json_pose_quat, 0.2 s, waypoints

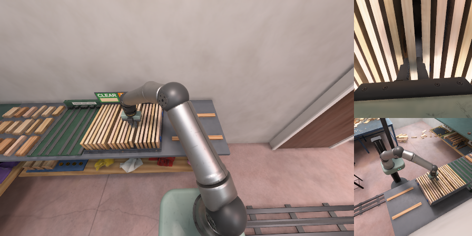R 520 419 103, -1 10 -100, 0 -100 -10, 15. Base. Camera 11 148 738, 67 -2 -74, -3 -100 0
{"arm": {"position": [0.520, 0.419, 0.103], "rotation": [0.048, -0.999, 0.000, 0.004], "gripper": 0.015}, "base": [0.000, 0.000, 0.000]}

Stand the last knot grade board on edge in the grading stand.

{"arm": {"position": [0.520, 0.420, 0.090], "rotation": [0.042, -0.999, 0.000, 0.004], "gripper": 0.000}}
